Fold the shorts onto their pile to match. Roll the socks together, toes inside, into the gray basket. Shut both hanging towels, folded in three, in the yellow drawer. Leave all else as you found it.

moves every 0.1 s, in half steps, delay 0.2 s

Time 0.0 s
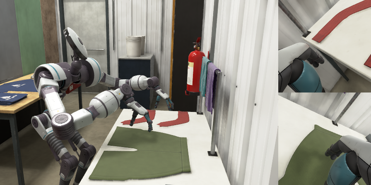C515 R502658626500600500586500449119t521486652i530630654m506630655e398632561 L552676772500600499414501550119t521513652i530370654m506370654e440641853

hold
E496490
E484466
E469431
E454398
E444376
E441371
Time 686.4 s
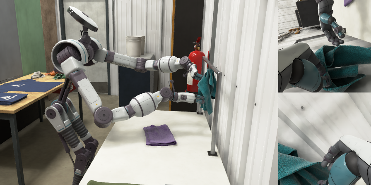C515 R603623670576527559561500421036t521530653i530586654m506586654e443641616 L624597697583540461541504591000t529446653i528428657m506444651e503588809

R486510520500514500500
R492510520500514500500
R492510522500512500500
R496508516500508500500
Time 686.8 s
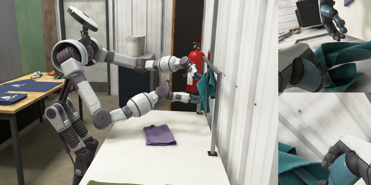C515 R598624673583527550552499414036t521530653i530586654m506586654e440648625 L624597697583540461541504591000t529446653i528428657m506444651e504588809

hold
hold
hold
hold
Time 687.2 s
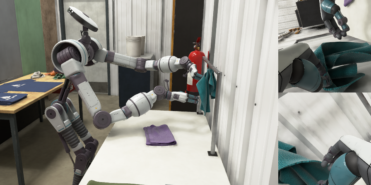C515 R596625676586527545546499411036t521530653i530586654m506586654e439651631 L624597697583540461541504591000t529446653i528428657m506445651e503588809

hold
hold
R506506500
R508508500
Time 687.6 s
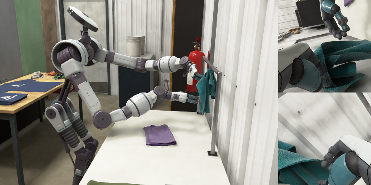C515 R597625675585526545546499411036t521530653i530586654m506586654e439651631 L624597697583540461541504591000t529446653i528428657m506445651e503588809

R508508500
hold
hold
hold
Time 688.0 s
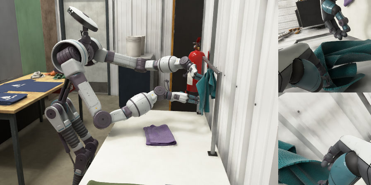C515 R597626676585527545546499411036t521530653i530586654m506586654e440651631 L624597697583540461541504591000t529446653i528428657m506445651e503588809

hold
hold
hold
hold
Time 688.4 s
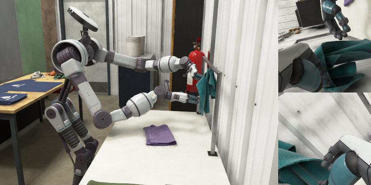C515 R597626676585526545546499411036t521530653i530586654m506586654e440651631 L624597697583540461541504591000t529446653i528428657m506445651e503588809

hold
hold
hold
hold
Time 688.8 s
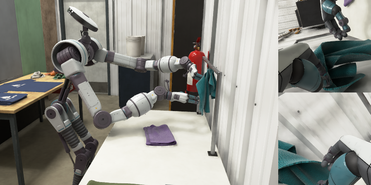C515 R597626676585527545546499411036t521530653i530586654m506586654e440651631 L624597697583540461541504591000t529446653i528428657m506445651e503588809

hold
Re502496492
Re508482470
R504504500e517466444
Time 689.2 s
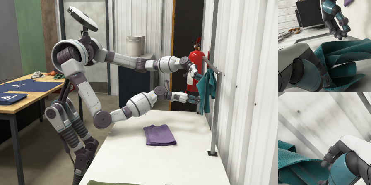C515 R597626676585527545546499411036t521530653i530586654m506586654e440651631 L624597697583540461541504591000t529446653i528428657m506445651e503588809

Re523454430
Re525448428
Re527444432
Re529440436
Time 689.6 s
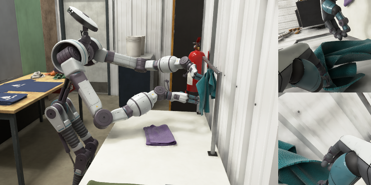C515 R597626676586526544546499411036t521530653i530586654m506586654e442645622 L624597697583540461541504591000t529446653i528428657m506445651e503588809

Re529438440
Re529436444
R504504498e525446456
Re512468476
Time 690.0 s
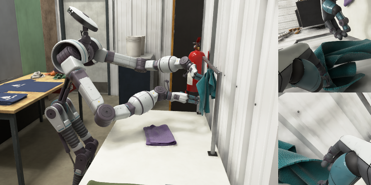C515 R597626676586526544546499411036t521530653i530586654m506586654e448634610 L624597697583540461541504591000t529446653i528428657m506445651e503588809

hold
R504504500
R504504500500500502500
hold
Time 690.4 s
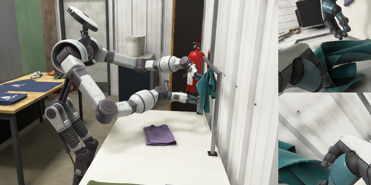C515 R597626676586526544546499411036t521530653i530586654m506586654e451627604 L624597697583540461541504591000t529446653i528428657m506445651e503588809

hold
hold
hold
hold
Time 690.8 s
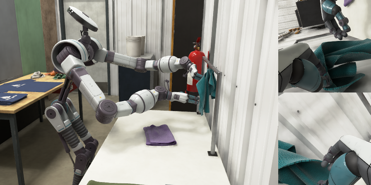C515 R597626676586527544546499411036t521530653i530586654m506586654e451627604 L624597697583540461541504591000t529446653i528428657m506445651e503588809

hold
hold
hold
hold
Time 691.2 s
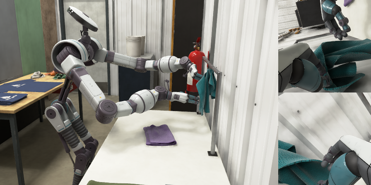C515 R597626676586527544546499411036t521530653i530586654m506586654e451627604 L624597697583540461541504591000t529446653i528428657m506445651e503588809

hold
hold
hold
hold
hold
